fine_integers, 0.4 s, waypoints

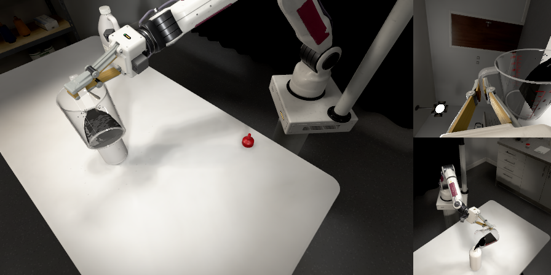R 757 399 382, 64 76 -8, 19 -26 -95, 7. Camera 500 797 691, -2 -63 -78, -100 5 -1
75675,39897,38182,-16780,3198,-7728,721

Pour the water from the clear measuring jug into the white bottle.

75904,39544,38432,-16604,3353,-7576,0
